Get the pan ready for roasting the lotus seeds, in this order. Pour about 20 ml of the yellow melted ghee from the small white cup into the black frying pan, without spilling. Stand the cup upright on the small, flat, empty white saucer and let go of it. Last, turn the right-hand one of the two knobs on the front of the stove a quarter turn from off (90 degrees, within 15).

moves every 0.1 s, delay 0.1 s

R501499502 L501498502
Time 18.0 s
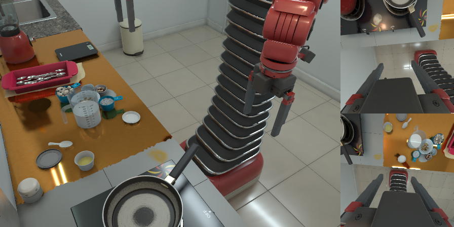C541 R464593459500600500448500586080e474531507 L553615368500600500448500586080e578548412

R501501502 L501501502
R501505502e500506498 L501505502e499506498
R500512502e500513498 L500512502e498513499
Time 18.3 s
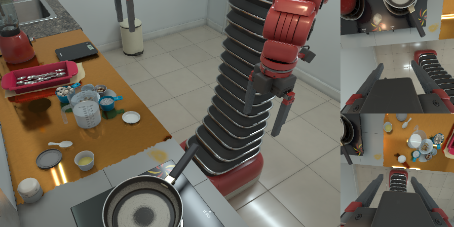C541 R464593459500600500448500586080e474531507 L553615368500600500448500586080e578548412

R500520502e499521499 L500519502e498521499
R500527502e500525499 L500526502e498526499
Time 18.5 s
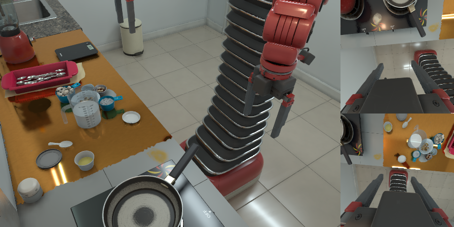C541 R464595459500600500448500586080e474533507 L553617368500600500448500586080e578550411

R501532502e500530499 L500532502e498530499
R501530502e500529499 L501531502e498529500
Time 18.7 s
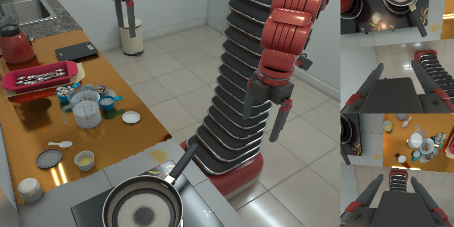C541 R464599459500600500448500585080e474537507 L553620368500600500448500585080e578554411

R501529502e500530499 L501529502e499530499
R500528502e500529499 L501527501e499529499
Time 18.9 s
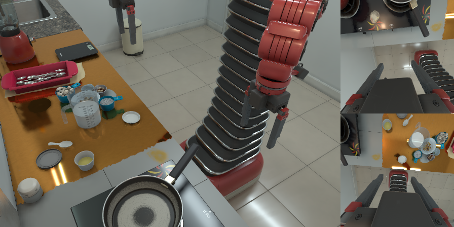C541 R464605459500600500448500585080e474542507 L553627369500600500448500586080e578559412

R501529502e500530498 L500528502e498530499
R500530502e500530499 L500529501e498531499
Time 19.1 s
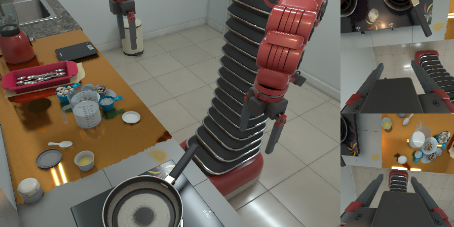C541 R464609459500600500448500585080e474547507 L553631369500600500448500586080e578563412

R500529502e500530499 L500528502e498531499
R500529502e500530499 L501529501e499531499
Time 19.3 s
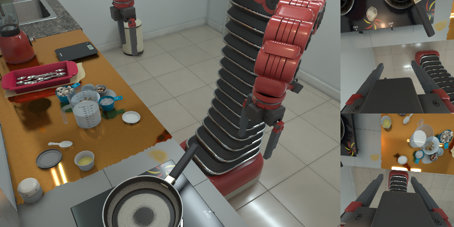C541 R464616459500600500448500585080e474554507 L553637369500600500448500586080e578571412

R501529502e500530499 L501528502e499530499
R501528502e500530498 L501528502e499530499
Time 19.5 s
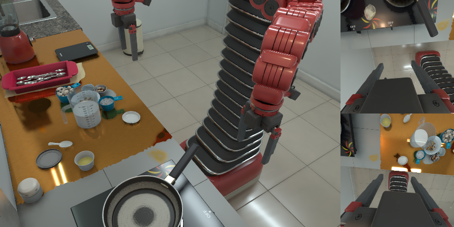C541 R464619459500600500448500585080e474556507 L553641368500600500448500586080e578574412

R501529502e500530498 L501528502e498530499
R500529501e500530498 L500529502e498531499
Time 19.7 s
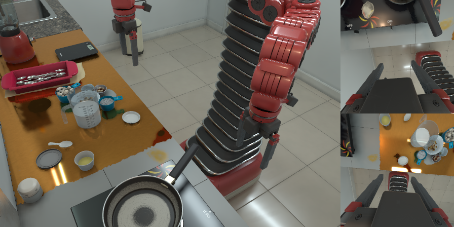C541 R464624459500600500448500585080e474561507 L553646369500600500448500586080e578578412

R500527501e500529498 L501527501e498530499
R501522501e500525498 L500522501e498527498
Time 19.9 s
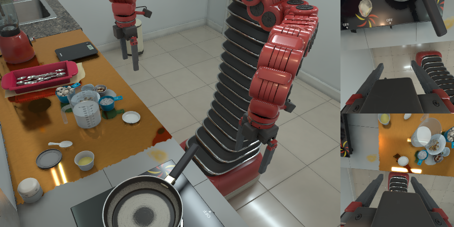C541 R464629459500600500448500586080e474566507 L553651369500600500448500586080e578583412

R501515502e500517499 L501514501e500519498
Re500509499
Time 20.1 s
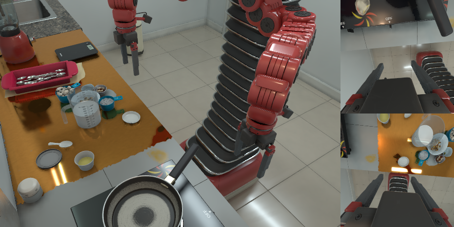C541 R464634459500600500448500586080e474571507 L553655368500600500448500585080e578588411

hold
L500500502
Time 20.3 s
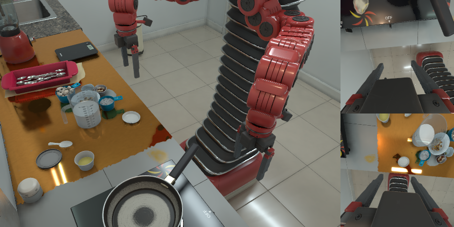C541 R464635459500600500448500585080e474573507 L553657368500600500448500585080e578591411

hold
hold
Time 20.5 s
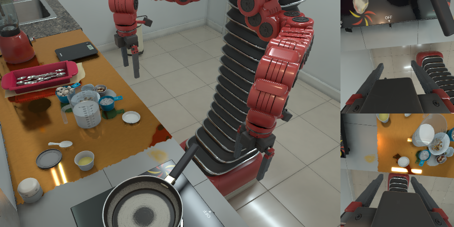C541 R464636459500600500448500586080e474573507 L553657369500600500448500585080e578591411

hold
R496499504500501500500 L495498501
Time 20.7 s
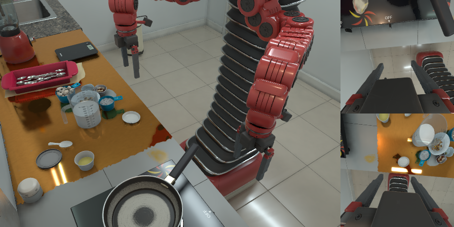C541 R464636459500600500448500585080e474573507 L553657369500600500448500586080e578591411

R491499507500502500500 L489496500499500501500
R481499513499505500500 L477494499
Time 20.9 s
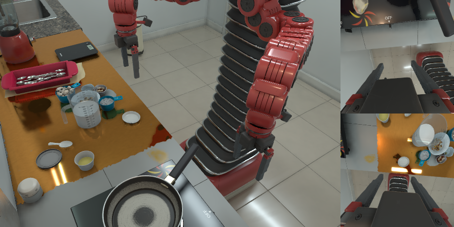C541 R464636460500600500448500586080e474573507 L552657368500600500448500585080e577591411

R474500517499507500500 L466491498499500502500
R468499522499508500500 L452489499498501502500
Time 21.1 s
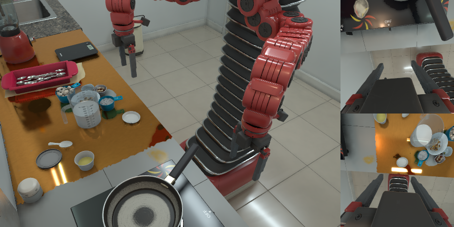C541 R461636461500600500451500587080e472573508 L549656368499600500448500586080e576591411

R466499525500509500500 L442487499498500503500
R466499526500509500500 L434488502497501504500
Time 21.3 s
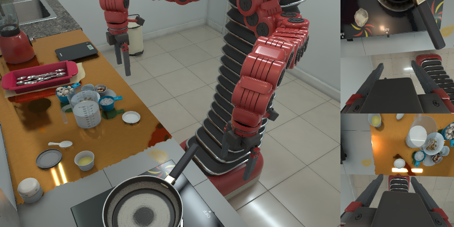C541 R455636464500600500455501589080e469574511 L541655367498600499448500586080e571590410

R466499527500509500500 L431488504497500505500
R466499528500509500500 L430490508496500506500
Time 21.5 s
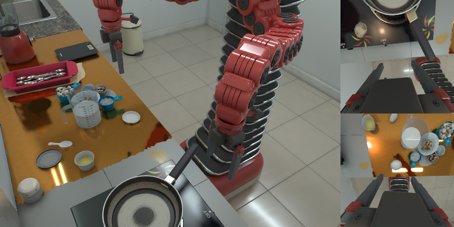C541 R449636468500600500460500591080e466574514 L530653367496600498449500586080e564588409

R468498529500509500500 L429491511495500507500
R470499529500509500500 L430492514495499508500
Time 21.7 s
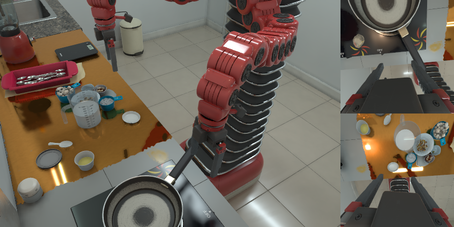C541 R444636472501600500464501593080e463574517 L519652368493600496449500586080e556587409

R474499526500508501500 L429494517494500509500
R479499521500506501500 L431496521494499510500
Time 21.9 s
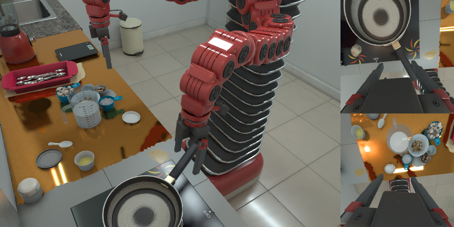C541 R438636477501600500469501595080e460574520 L507651369489599493448500586080e550587410

R486499516500504500500 L431498523494500510500
R493499510500502500500 L432500525494499510500
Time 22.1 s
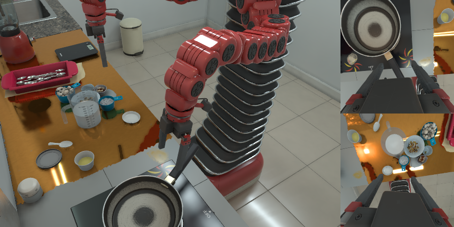C541 R435636480500600500472500596080e458575523 L495650372484598490448500585080e544587412

L433503527494499510500e466517521
Re500495500 L435506528494499510500e467517523
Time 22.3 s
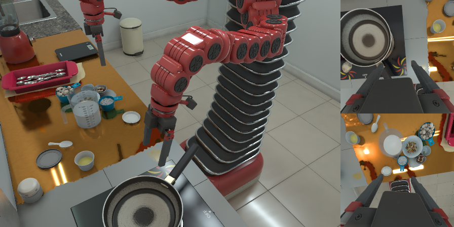C541 R434636481500600500473501596080e457575524 L484650376479597487448500585080e538588415

L435508530494500511500
R501499502 L438512531494500510500
